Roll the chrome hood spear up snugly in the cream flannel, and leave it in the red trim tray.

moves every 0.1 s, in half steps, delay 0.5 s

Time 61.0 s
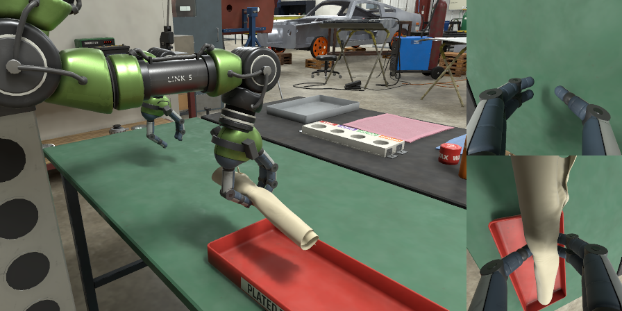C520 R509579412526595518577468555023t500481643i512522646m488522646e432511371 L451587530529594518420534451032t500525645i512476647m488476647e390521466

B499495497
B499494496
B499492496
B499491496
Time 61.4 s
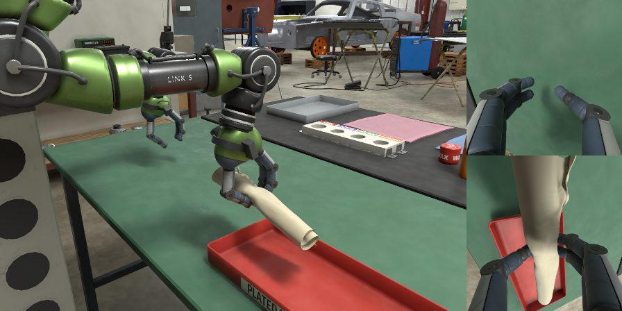C520 R509579412526595518577468555023t500481643i512522646m488522646e433511371 L452587530529594518420534451032t500525645i512476647m488476647e390521466

B499490495
B499490494
B499490493
B498490493
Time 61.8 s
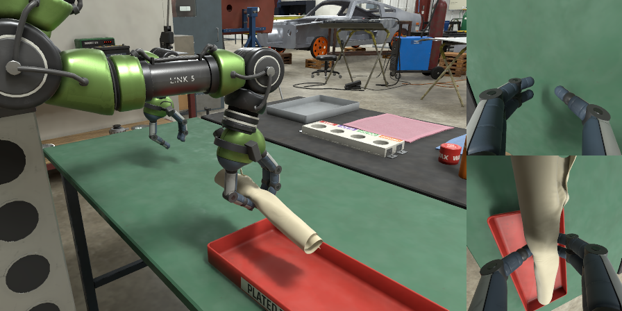C520 R510579409526595518578468554023t500481643i512522646m488522646e434511369 L454587527529594517419534452032t500525645i512476647m488476647e392521465

B498489494
B499489494
B499489494
B499490494
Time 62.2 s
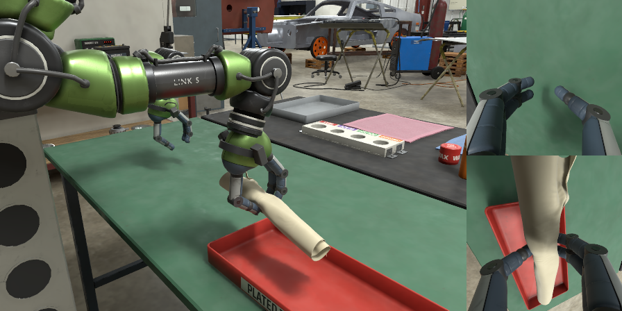C520 R513579404527595517579468553023t500481643i512522646m488522646e435511365 L459587523530594517419534453032t500525645i512476647m488476647e395521462

B499490494
B499491495
B499492495
B499493496
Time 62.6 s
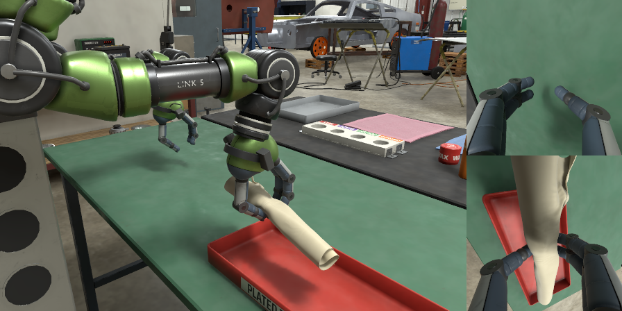C520 R515579399527595517579468552023t500481643i512522646m488522646e437511362 L463587519530594517418534454032t500525645i512476647m488476647e398521459

B499494496
B499495497
B500496498
hold
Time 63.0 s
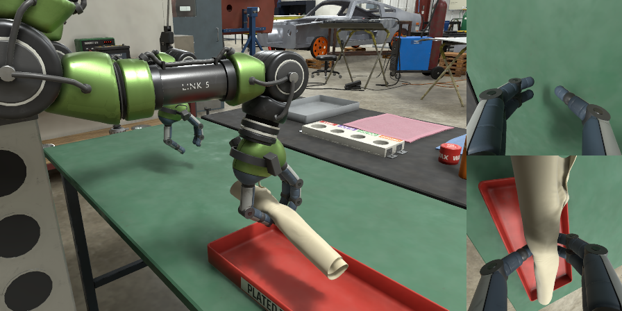C520 R517579395527595517580468550023t500481643i512522646m488522646e438511359 L467587515530594516417534456032t500525645i512476647m488476647e401521456

hold
B499499499
B499496498
B499494496
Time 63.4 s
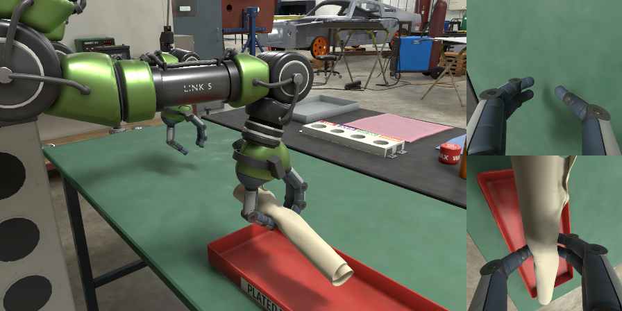C520 R518579391527595516581468549023t500481643i512522646m488522646e439511356 L469587513530594516417534457032t500525645i512476647m488476647e403521454

B499492495
B499491494
B499490495
B499490495
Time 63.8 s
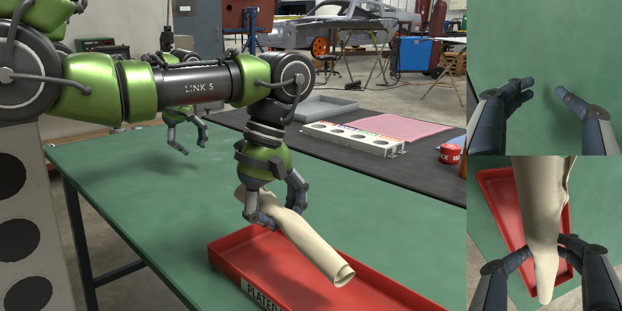C520 R519579391527595516581468549023t500481643i512522646m488522646e439511355 L470588512530594515416534457032t500525645i512476647m488476647e404521453

B499491495
B499493495
B499495497
hold
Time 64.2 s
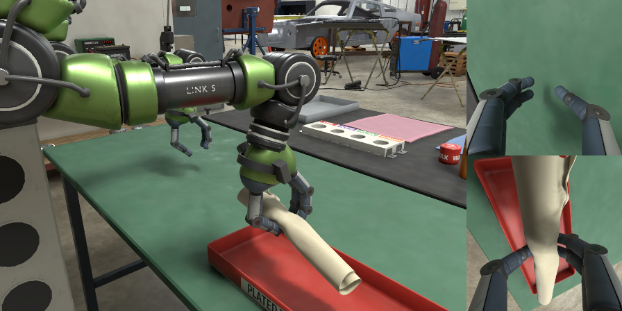C520 R520579386528595516582468548023t500481643i512522646m488522646e441511352 L474587508531594515416534458032t500525645i512476647m488476647e407521451

hold
hold
R498508501498496501500
R498522501496492504500
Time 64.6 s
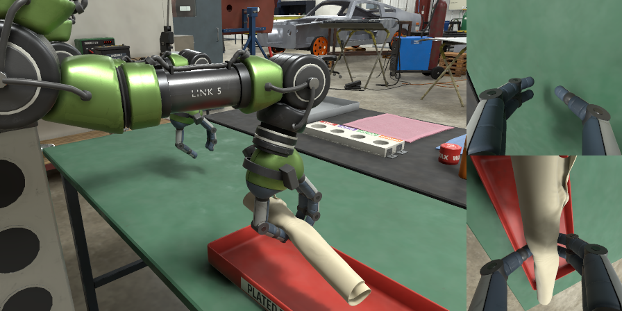C520 R522579382528595516582468547023t500481643i512522646m488522646e442511349 L477587505531594515415534459032t500525645i512476647m488476647e409521448

R498548501494486510500
R501568502492482515500
R505582506489482519500
R513580513489484519500
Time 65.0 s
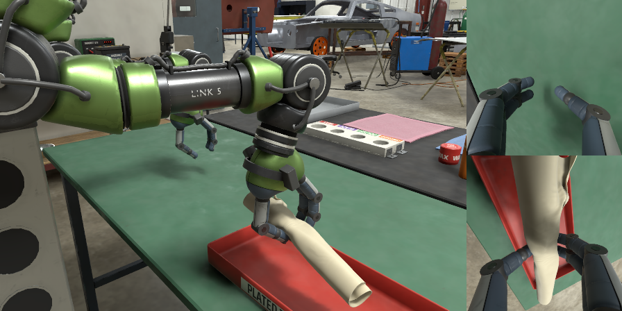C520 R522579382528595515582468547023t500481643i512522646m488522646e442511349 L477587505531594515415534459032t500525645i512476647m488476647e409521448

R521570521488490517500
R530558525491494513500
R536544527491498509500
R536534527495500507500
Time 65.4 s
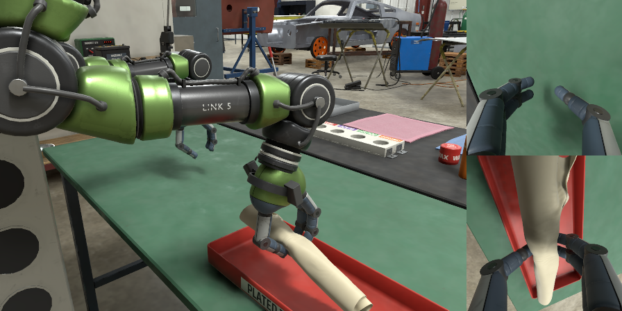C520 R522589383519597513579477556023t500481643i512522646m488522646e448514351 L477587505531594515415534459032t500525645i512476647m488476647e409521448

R529524523496500504500
R522516518496500504500
R515510513497500504500
R510506506497500504500
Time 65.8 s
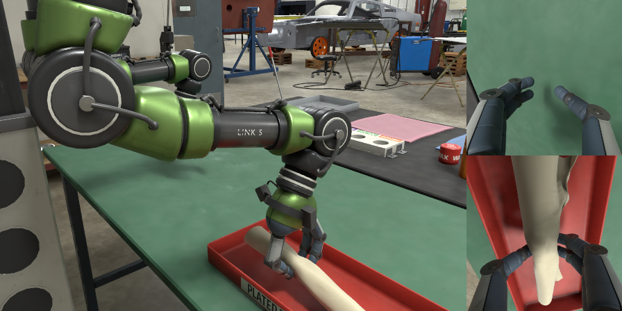C520 R526601387510599508578487561023t500481643i512522646m488522646e461519355 L477587505531594515415534459032t500525645i512476647m488476647e409521448

R504502504
hold
hold
hold
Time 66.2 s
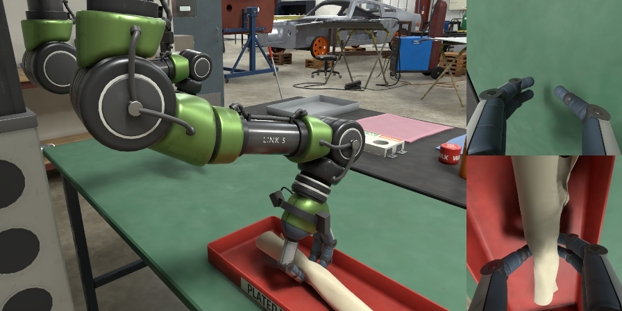C520 R531605390507600505579491561023t500482643i512522646m488522646e469520359 L477587505531594515415534459032t500525645i512476647m488476647e409521448

Rm500479493
R499498498t500513495i500487496m500487496
Rt500497501i500501500m500501500
Rt500485503i500511501m500511501
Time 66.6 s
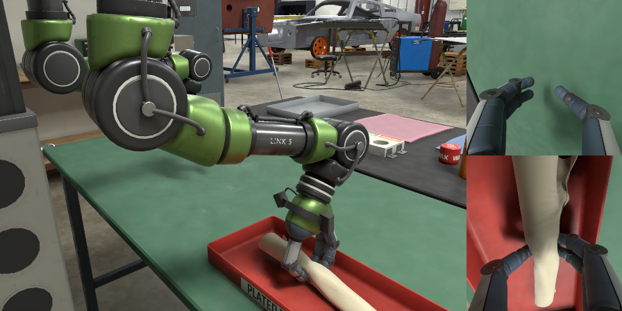C520 R532605391506600505579492561023t500482643i512522646m488522646e471521359 L477587505531594515415534459032t500525645i512476647m488476647e409521448

Rt500483502i500513500m500513500
Rt500485501i500512500m500513500
Rt500490501i500505500m500505500
Rt500496500i500501500
Ri500499500
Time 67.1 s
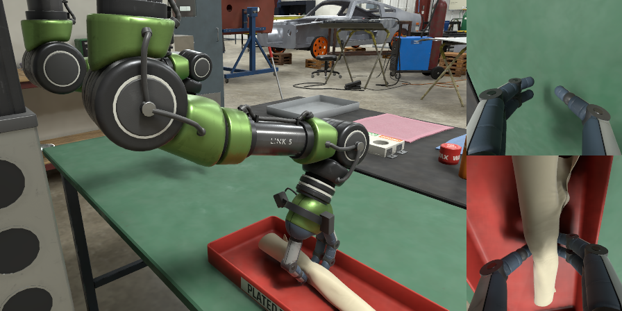C520 R532605391506600505579492561031t500476644i512525647m488524646e471521359 L477587505531594515415534459032t500525645i512476647m488476647e409521448

Rm500499500
Rt500500501
Rt500501501
R497498499
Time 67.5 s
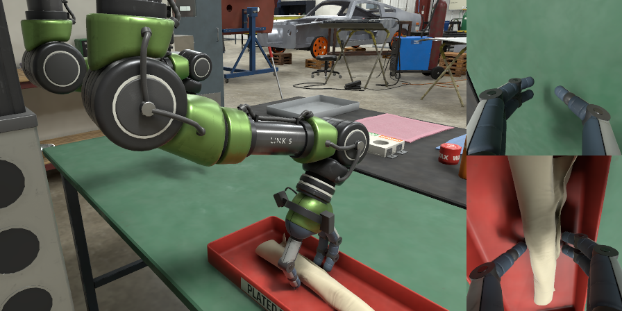C520 R532605391506600504579492561055t500462645i512535647m488535646e471521359 L477587505531594515415534459032t500525645i512476647m488476647e409521448

R497492499503500496500t500502500
R497482499505500493500
R499464498512500488500
R499446498513500482500t500501500
R504428503516500479500
R508412507519500475500
R515402513521500474500
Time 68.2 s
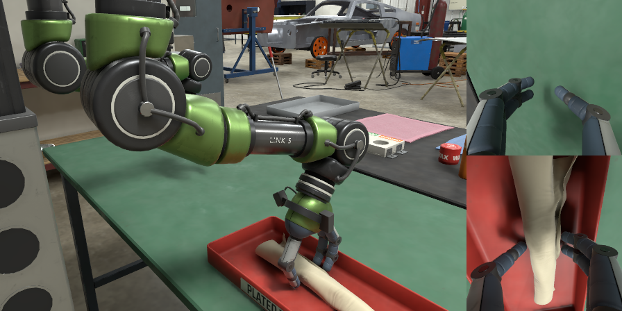C520 R532604391507600506579491561053t500464646i512534647m488534646e469520359 L477587505531594515415534459032t500525645i512476647m488476647e409521448

R519400515521500474500
R518416513516500479500
R513440509511500486500
R507466505
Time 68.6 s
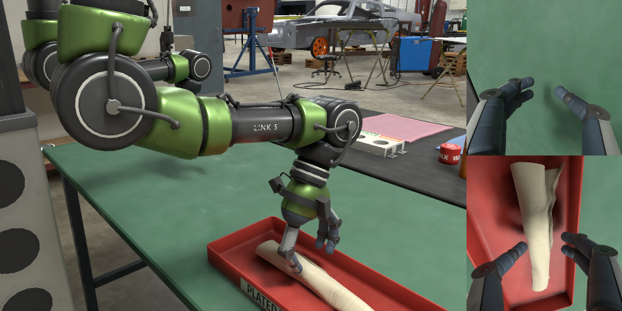C520 R533593392519597514577477560052t500464646i512534647m488534646e461518355 L477587505531594515415534459032t500525645i512476647m488476647e409521448

R503486501503500496500
R500496500
hold
hold
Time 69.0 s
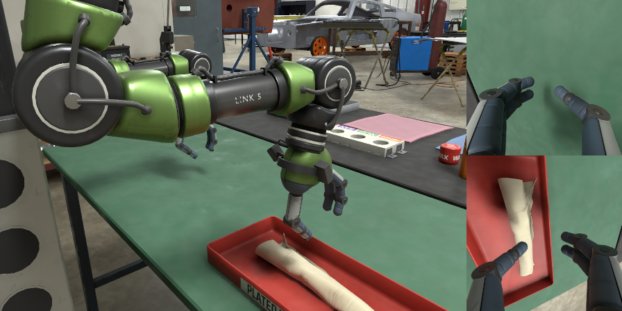C520 R536578394531592524573461557052t500465646i512534647m488534646e455516352 L477587505531594515415534459032t500525645i512476647m488476647e409521448

hold
hold
hold
hold
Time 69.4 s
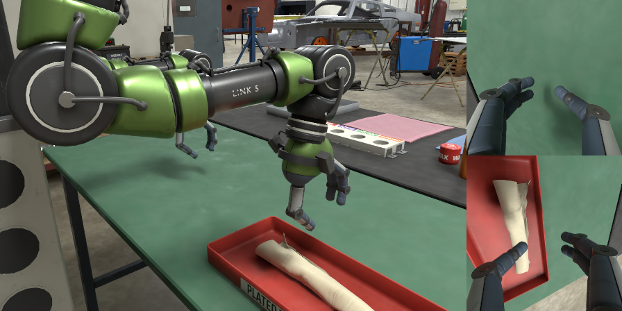C520 R537576394532591525572459556052t500465646i512534647m488534646e454516352 L477587505531594515415534459032t500525645i512476647m488476647e409521448

hold
hold
hold
hold
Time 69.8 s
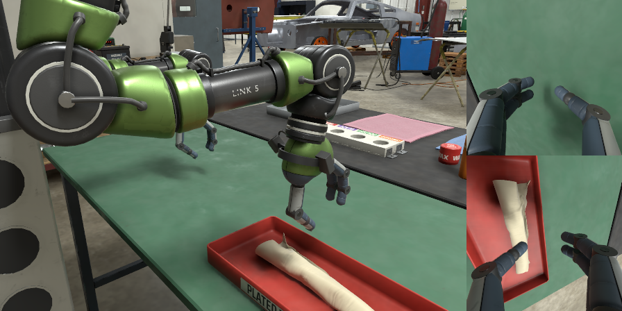C520 R537576395532591525572459556052t500465646i512534647m488534646e454516352 L477587505531594515415534459032t500525645i512476647m488476647e409521448

hold
hold
hold
hold
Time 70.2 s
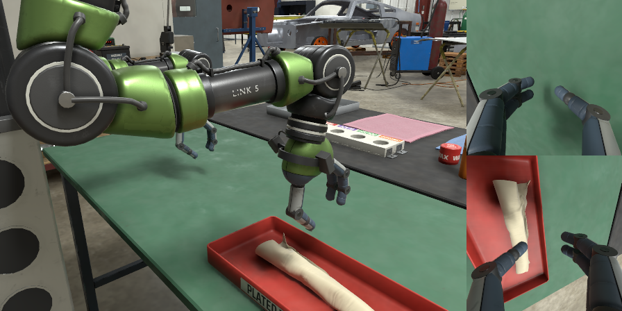C520 R537576395532591525572459556052t500465646i512534647m488534646e454516352 L477587505531594515415534459032t500525645i512476647m488476647e409521448

done
